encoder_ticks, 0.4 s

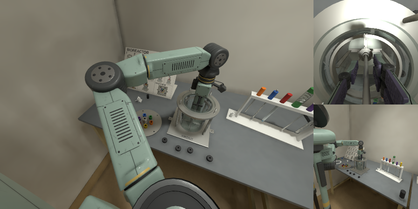R joints -56 109 81 107 69 93 37, 684 -3 942, 0 0 -100, -100 0 0, 30. Torso joints 619. Base. Head 22 45. Camera 232 30 1351, 66 26 -70, 37 -93 0
1406,3284,2967,3271,2837,3106,2469,30,619,0,0,2048,2295,2555

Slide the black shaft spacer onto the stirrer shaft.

1410,3323,2918,3226,2789,3154,2485,30,619,0,0,2048,2295,2555
